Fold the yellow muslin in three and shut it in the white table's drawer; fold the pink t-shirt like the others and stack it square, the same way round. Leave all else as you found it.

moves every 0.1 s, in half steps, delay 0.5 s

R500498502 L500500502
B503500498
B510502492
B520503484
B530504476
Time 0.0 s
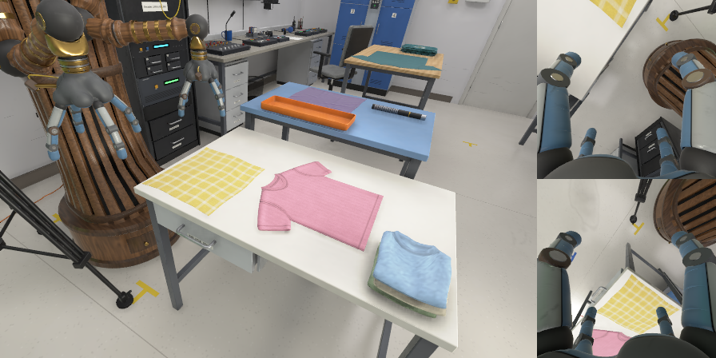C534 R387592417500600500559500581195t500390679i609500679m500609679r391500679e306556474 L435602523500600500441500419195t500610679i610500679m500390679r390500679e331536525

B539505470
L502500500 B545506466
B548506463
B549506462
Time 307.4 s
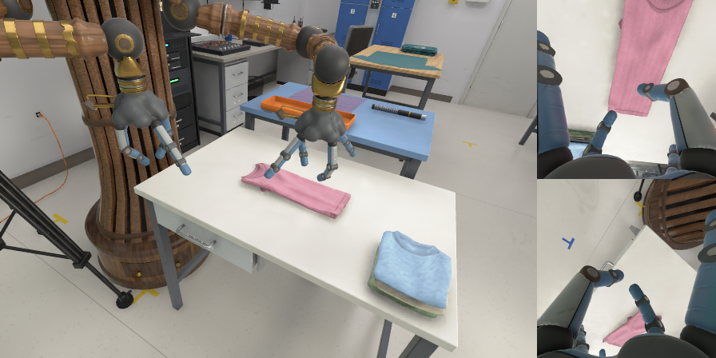C534 R423597409502600503560496580021t500480678i646500657m500521679r354500657e328523364 L535605417500600501451500587060t500540679i644500659m500460679r354500657e535536520

R484498498498502502500 L481526525500476500500
R492498499 L485526522500476500500
L486526518500474500500
L488528514500474500500e493520507
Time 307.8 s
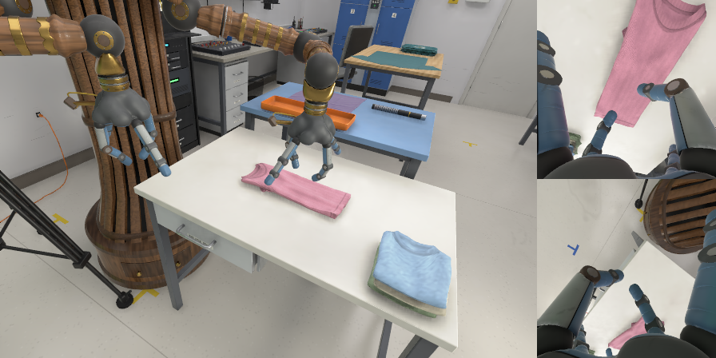C534 R414597406501600501563498578021t500480678i646500657m500521679r354500657e318522363 L531610422501600500434500575060t500540679i644500659m500460679r354500657e534542526

L491524509500478500500
L495522505500486500500
L496522503
L498518502
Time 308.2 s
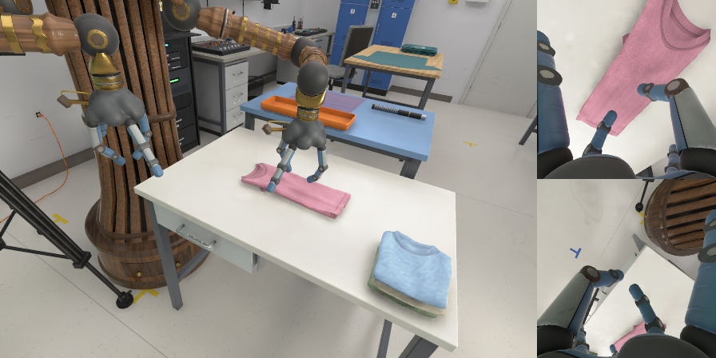C534 R411596405500600500564500577021t500480678i646500657m500521679r354500657e315520363 L528617428500600500420500561060t500540679i644500659m500460679r354500657e532547532

L498516500
L496512501
L496508501
L498506500
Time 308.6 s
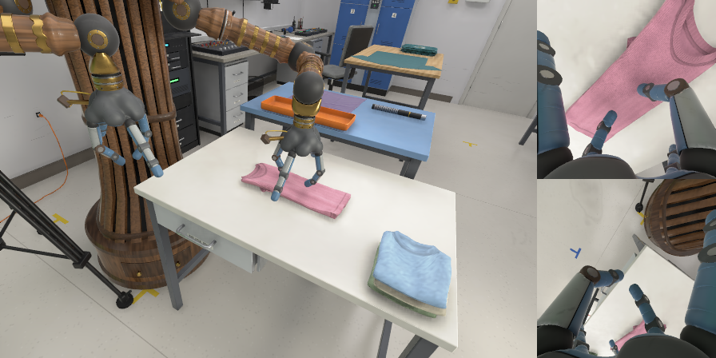C534 R411596405500600500564500577021t500480678i646500657m500521679r354500657e316520363 L526623429500600500413500549060t500540679i644500659m500460679r354500657e530552533

hold
L498500502
hold
hold
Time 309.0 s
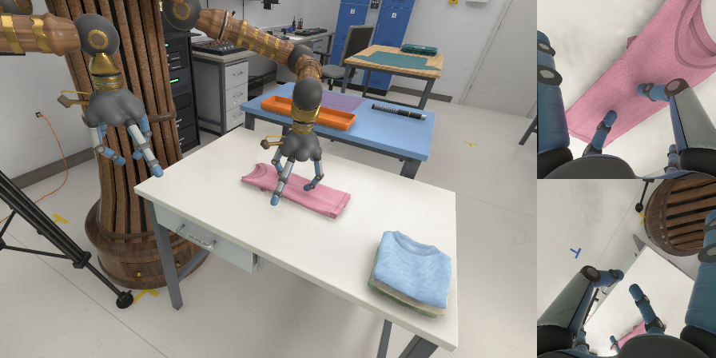C534 R411596405500600500564500577021t500480678i646500657m500521679r354500657e316520363 L526626429500600500413500549060t500540679i644500659m500460679r354500657e530554533

hold
L498500500
L498502500
L498504500
L498504500
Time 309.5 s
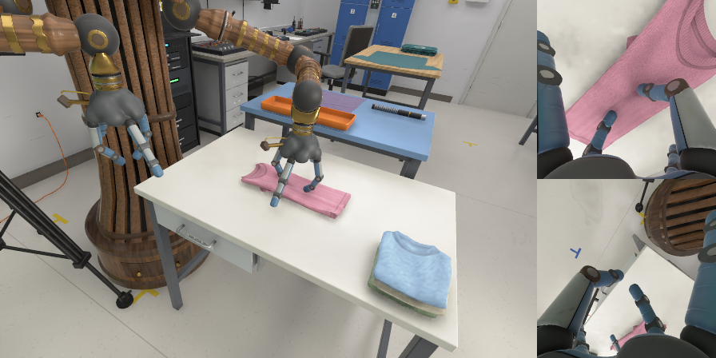C534 R411596405500600500564500577021t500480678i646500657m500521679r354500657e316520363 L526627429500600500413500549060t500540679i644500659m500460679r354500657e529555534

hold
L500504502
hold
hold
L498504500t500499500m500501500
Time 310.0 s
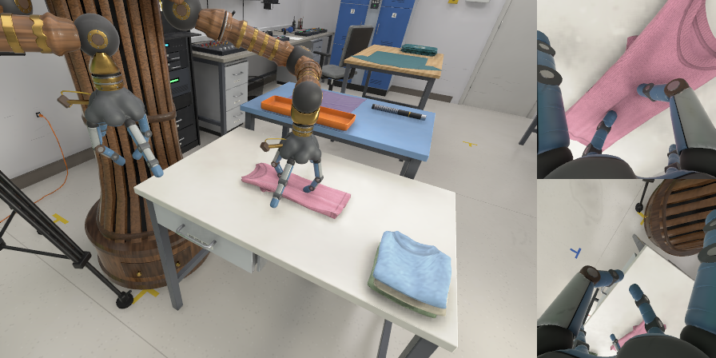C534 R411596405500600500564500577021t500480678i646500657m500521679r354500657e316520363 L526628429500600500413500549060t500539679i644500659m500460679r354500657e529555533

Lt500496500m500504500
hold
Lt500497500m500504500
Lt500497501m500504500
Lt500497501m500504500
Lt500497501m500504500
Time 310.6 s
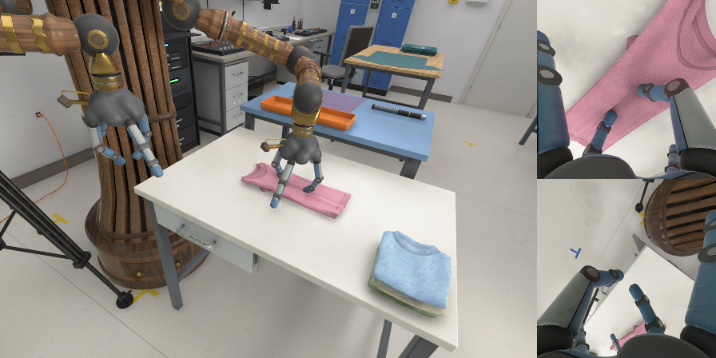C534 R411596405500600500564500577021t500480678i646500657m500521679r354500657e316520363 L526628429500600500413499549059t500539678i644500659m500460679r354500657e529555533

Lt500496500m500505500
Lt500496500m500505500
Lt500497501m500505500
Lt500497501m500505500
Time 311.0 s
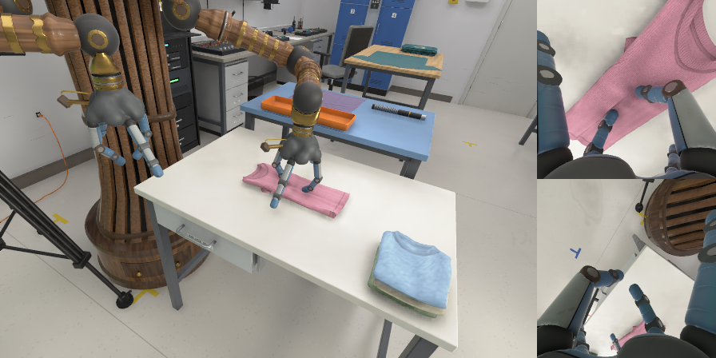C534 R411596405500600500564500577021t500480678i646500657m500521679r354500657e316520363 L526628429500600500413500549050t500534678i644500659m500465679r354500657e529556533

Lt500497501m500505500
Lt500496501m500505500
Lt500496501m500505500
Lt500496501m500505500
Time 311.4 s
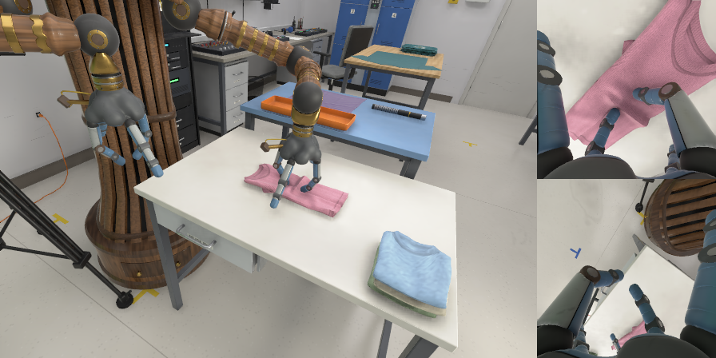C534 R411596405500600500564500577021t500480678i646500657m500521679r354500657e316520363 L526628429500600500413500549039t500528678i644500659m500470679r354500657e529556533

Lt500496501m500506500
Lt500496501m500506500
Lt500496500m500506499
Lt500495500m500506499
